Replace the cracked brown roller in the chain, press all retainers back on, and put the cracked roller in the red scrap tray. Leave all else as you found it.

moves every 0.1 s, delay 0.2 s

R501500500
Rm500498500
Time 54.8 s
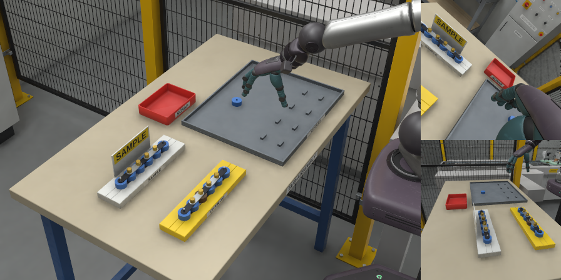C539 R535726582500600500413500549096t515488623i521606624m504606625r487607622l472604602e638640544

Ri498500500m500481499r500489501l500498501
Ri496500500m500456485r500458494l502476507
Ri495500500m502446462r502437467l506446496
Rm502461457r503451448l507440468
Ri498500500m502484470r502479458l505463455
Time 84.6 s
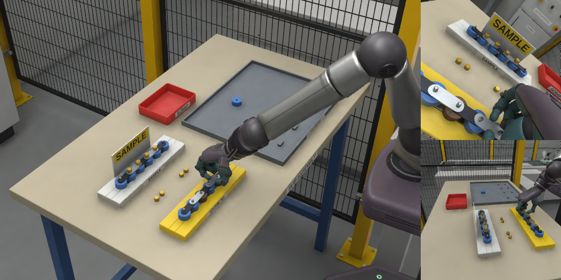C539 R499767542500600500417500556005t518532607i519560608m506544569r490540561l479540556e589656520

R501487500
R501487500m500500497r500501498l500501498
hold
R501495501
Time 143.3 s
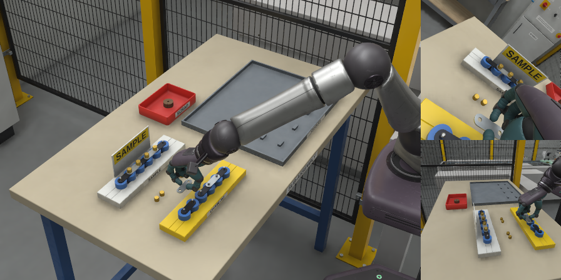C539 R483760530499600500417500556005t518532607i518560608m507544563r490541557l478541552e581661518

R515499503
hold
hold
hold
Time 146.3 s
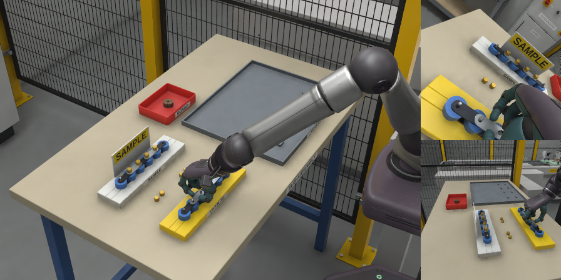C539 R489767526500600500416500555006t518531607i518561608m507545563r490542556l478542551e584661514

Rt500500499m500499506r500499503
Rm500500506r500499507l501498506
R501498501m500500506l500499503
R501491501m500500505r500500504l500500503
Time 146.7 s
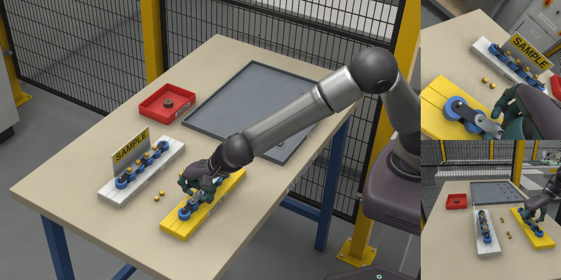C539 R489767526500600500416500555011t518528607i517565608m507544567r490541559l478541554e584661514

R501484503m500499504r500500502l500500502
R499481512r500500502
R496482525
R492488541l501500501
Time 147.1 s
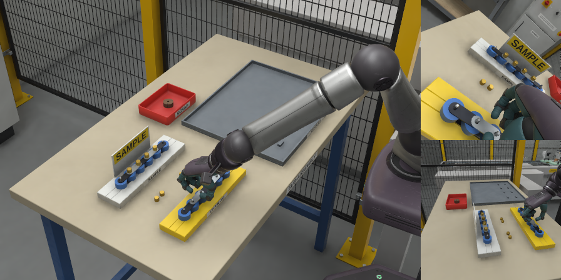C539 R489764527500600500416500555011t518528606i517566608m507543573r490540565l478540558e585660515

R489495554
R487503562l500499501
R487511563500501500500l500499501
R489521558
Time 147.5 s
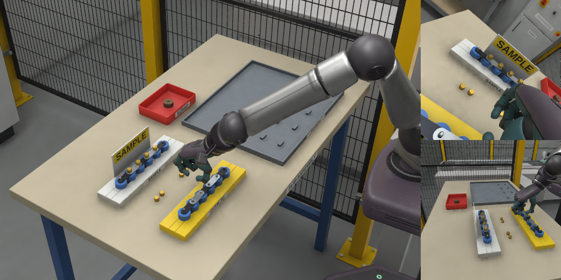C539 R485761541500600500416500555011t518528606i517566608m507543574r490540566l479540559e584658522

R491529549
R494533534
R497532520
R500525508
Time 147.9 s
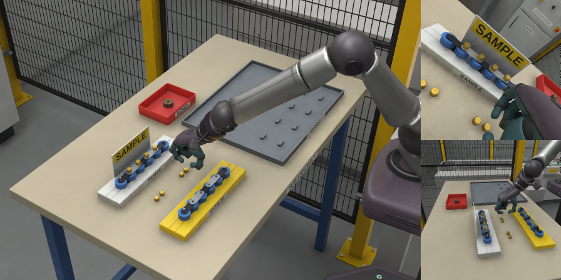C539 R481769560501600500417501556011t518528606i517566608m507543574r490540566l479539560e576662532

R501517503
hold
R501503500
hold
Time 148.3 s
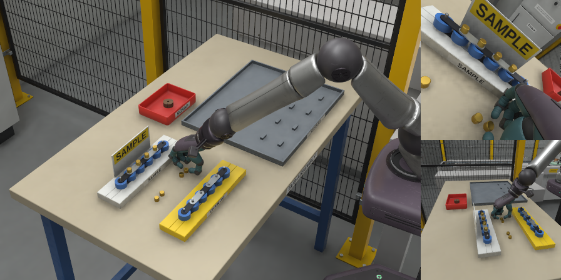C539 R481777564500600500417500556011t518528606i517566608m507543574r490540566l479539560e570667534

hold
R501499501t500505500i501495500
hold
Ri501494500
Ri501495500
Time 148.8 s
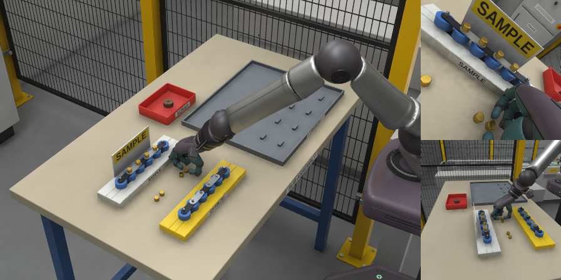C539 R481778564500600500417500556009t518529606i518565608m507543574r490540566l479539560e570668533

Ri500494500
Rt500498499i500499498
Rt500502498i500498497m500500498r500500498l500501498
Rm500500497r500500497l501500497
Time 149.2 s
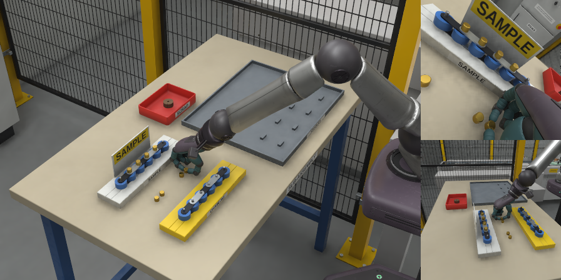C539 R481778564500600500417500556003t518532607i519558609m507543574r490540566l479539560e570668533

R501496501t500504499i500497499m500500497r500500497l501500497
R501492501m500500497r500500497l501500497
R502483500i501496499m500500497r500500497
R504474498i501495499m500500497r500500497l500500498
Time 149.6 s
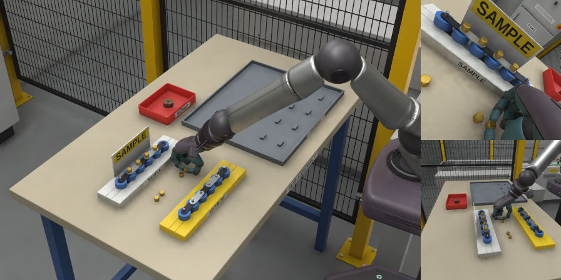C539 R481778564500600500417500556002t518533605i518559607m507543571r490540563l479539557e570668533

R511466493m500500497r500500497l500500498
R522463485
R533467478m500501498r500501498l500501499
R541476473
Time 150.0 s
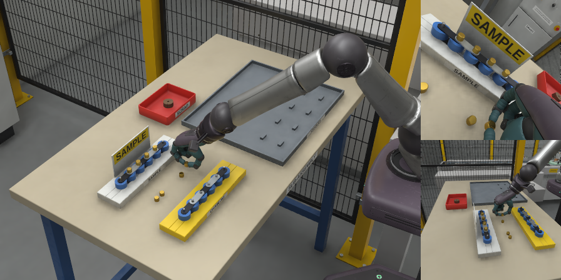C539 R482770563500600500417500556002t518534606i519558608m507543567r490540560l479539554e574663534

R542487473e535480484
R538495475m500500499r499502499l500501499e529486485
R530499481e521491488
R521500486e514494491
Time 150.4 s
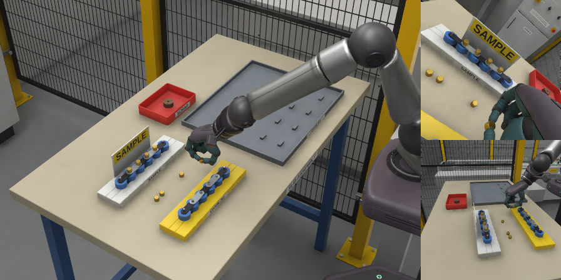C539 R494761554500600500417500556002t518534606i519558609m507544565r490541558l479540553e587654529

R513501492
R507500496
hold
hold
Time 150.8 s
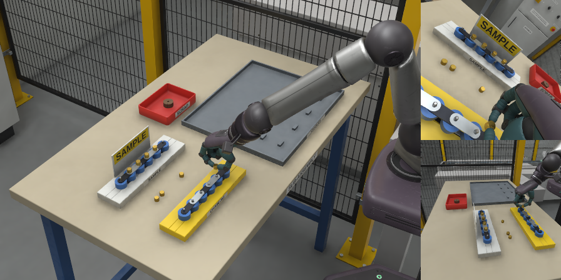C539 R502761549500600500417500556002t518534606i519558609m507544565r490543557l478541552e593652525

hold
R501501498
R500502495
R500503494
R500503495
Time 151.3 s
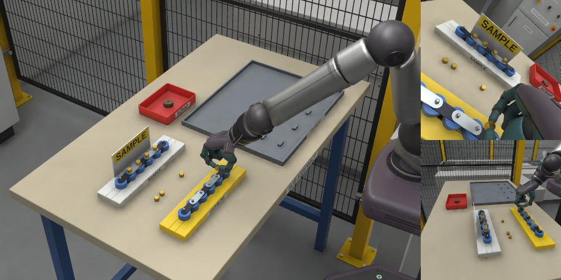C539 R502761548500600500417500556002t518534606i519558609m507544565r490543557l478541552e593652525

R500504498
R501505499
R501505500
R502504500
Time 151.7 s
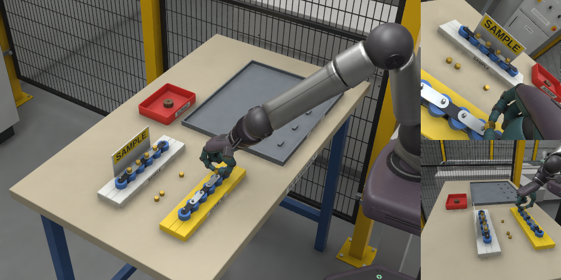C539 R502763546500600500417500556002t518534606i519558609m507544565r490543557l478541552e592653523

R501504500
R501504500
hold
hold
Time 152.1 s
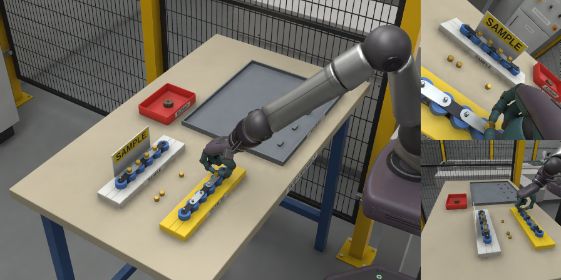C539 R502765546500600500417500556002t518534606i519558609m507544565r490543557l478541552e591653522

hold
R501500501t500502499i500497498
R501501501t500501500i500499500
Rt500499500i500501500
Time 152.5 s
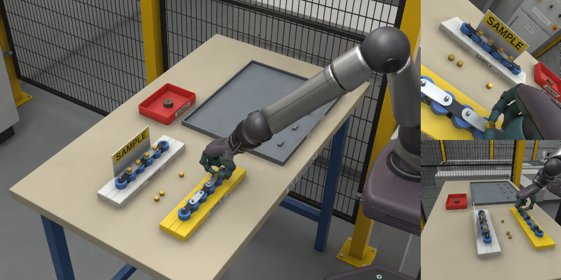C539 R502766546500600500417500556002t518534606i519558609m507544565r490543557l478541552e591654522

Rt500496501i500503500
Rt500494501i500505499
R502498500t499493500i499507499m500499504r500500503l501498502
R501492501t500498499m500500506r500500504l501498503
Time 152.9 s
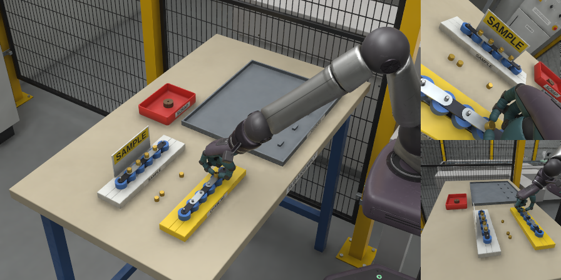C539 R502766546500600500417500556006t518531607i518560609m507544565r490543557l478541552e590654522

R498485502t500501499i499502500m500500506r500500504l501498503
R488483507m499500505r500497504l500500505
R476486513r500498504l500500503
R461496521m500500502l500500503
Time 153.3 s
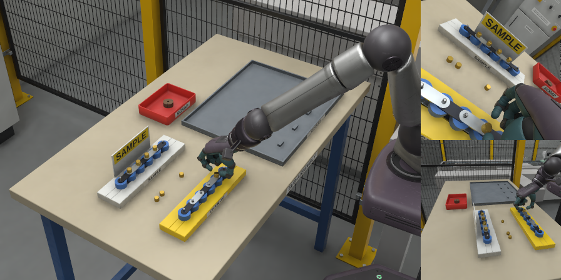C539 R501763546500600500417500556012t517528606i517566608m507544571r490542561l479539556e591653523

R451506526r500500502
R451519526m500500501
R457530523r500500501
R472535515
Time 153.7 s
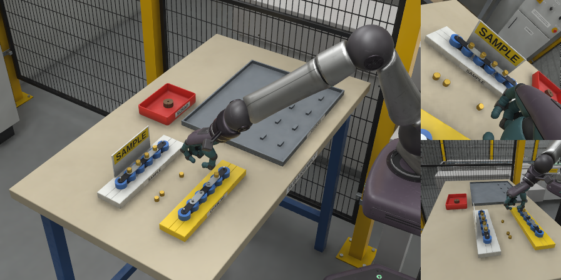C539 R488762553501600500417501556011t518528606i517566608m506543573r490540565l478539559e584656529

R485535509
R495526503
R500518501
hold
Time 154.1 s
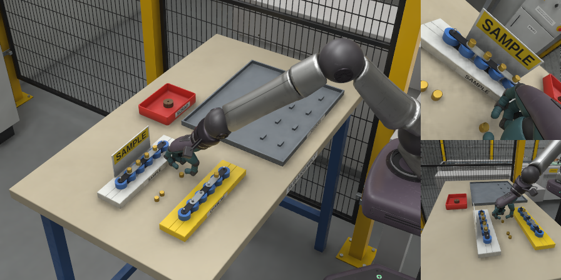C539 R478774559501600500417501556011t518528606i517566608m506543574r490540566l478539559e571666532

hold
R501500501
hold
hold
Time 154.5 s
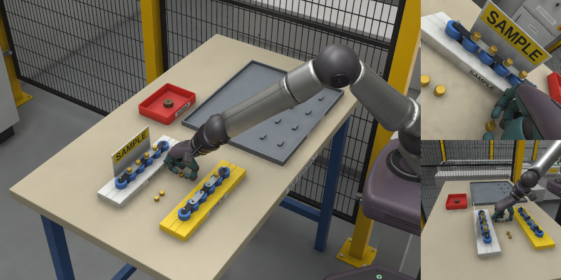C539 R477778559500600500417500556011t518528606i517566608m506543574r490540566l478539559e569669531

Rt500505500i501495500
hold
Ri501495500
Ri500495500
Rt500501500i500495500
Rt500498500i500499499
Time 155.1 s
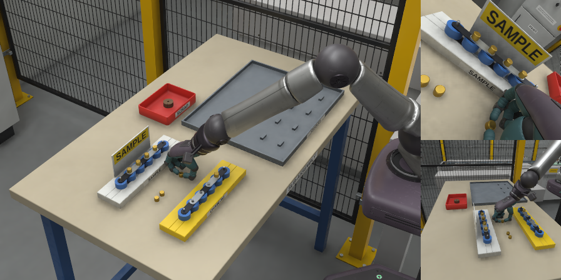C539 R477778559500600500417500556004t518533606i518561608m506543574r490540566l478539559e569669531

Rt500500499i500498498m500500499r500500499l500500499
Rt501502498i501497497m500500497r500500497l501500497
R501498500
R501494500t500503499i500497499m500500497r500500497l501501497
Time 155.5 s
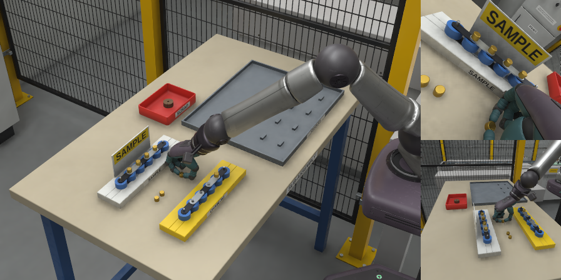C539 R477778559500600500417500556004t517532606i518559608m506543574r490540566l478539559e569669531

R501488500m500500497r500500497l501501497
R503478499i500496499m500500497
R506470496t500503499m500500497r500501497l500500498
R515464487
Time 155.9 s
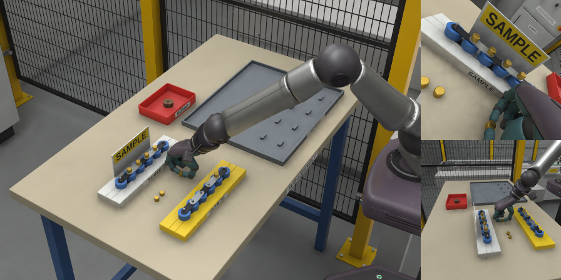C539 R477776559500600500417500556002t518534606i518558608m506543570r490540561l479540555e569669531

R525465478m500500497r500501498l500501499
R534472470
R539482466
R537491468m500501499r500501499l500501499
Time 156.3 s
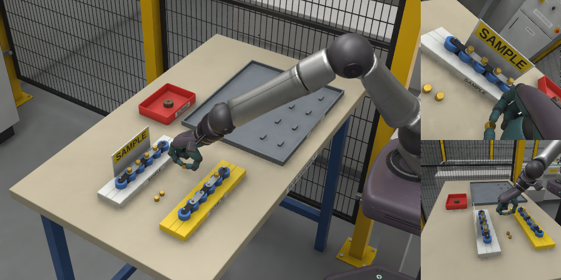C539 R481765555500600500417500556002t518534606i518558608m506543566r490541559l479540553e577662530

R531497473
R523500481
R516501487
R509500493
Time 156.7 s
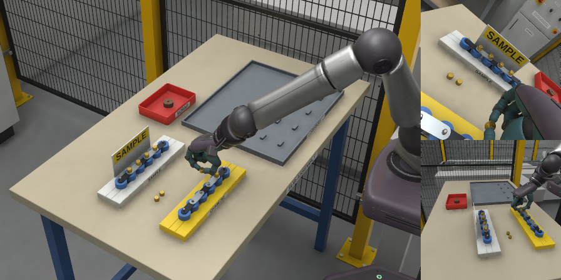C539 R493761544500600500417500556002t518534606i518558608m506544564r490542558l478541552e588655523

hold
hold
hold
hold
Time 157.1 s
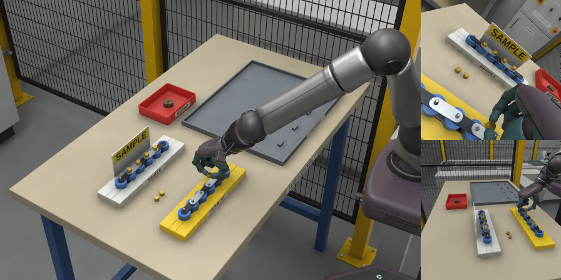C539 R497761540500600500417500556002t518534606i518558608m506544564r490542557l478541552e591654521

R501500497
R500502495e498502499
R500503494e497502498
R500504495e496503498
R500504498
R501505499
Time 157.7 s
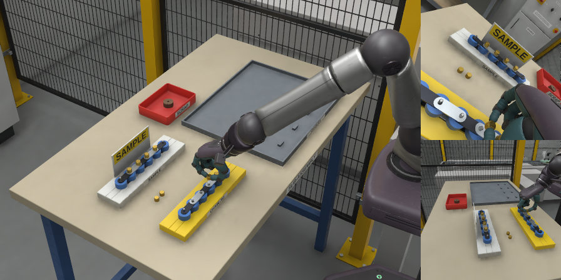C539 R497762539500600500417500556002t518534606i518558608m506544564r490542557l478541552e590655520

R501504500
R502504500
R501504500
R501504501
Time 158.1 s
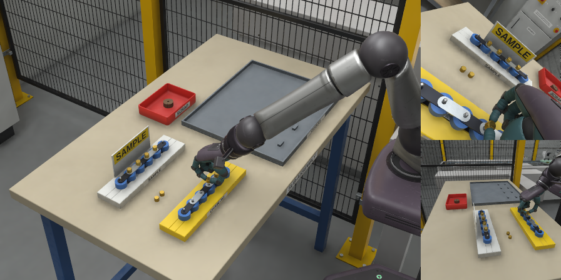C539 R497764538500600500417500556002t518534606i518558608m506544564r490542557l478541552e589655520

hold
hold
hold
R502500500t500502499
